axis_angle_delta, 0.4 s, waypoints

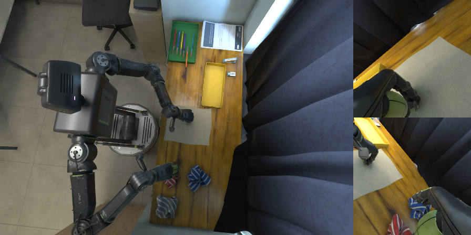R 410 -270 951, -1 0 -100, 94 34 -1, 96, tips 15 -12 123, 21 106 124, 4 106 125, -13 107 122, -28 104 102. L 518 26 769, 4 1 -100, -100 -3 -4, 0, tips 15 -42 124, 23 -51 125, 6 -50 125, -10 -41 61, -21 -40 56. Base. Camera 467 -190 1922, -2 20 -98, 100 8 0

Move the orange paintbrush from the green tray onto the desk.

right position: 0.0 0.0 0.0; rotation: -0.97 -0.23 -0.01 0.1
left position: -0.3 2.5 4.9; rotation: -0.88 -0.46 0.16 0.1; gripper: 0.7; thumb: 0.0 0.5 0.0; index: 0.1 -0.7 0.1; middle: 0.0 -0.6 0.0; ring: 0.0 0.0 0.2; little: 0.0 0.0 0.2
base: 0.0 0.0 0.0
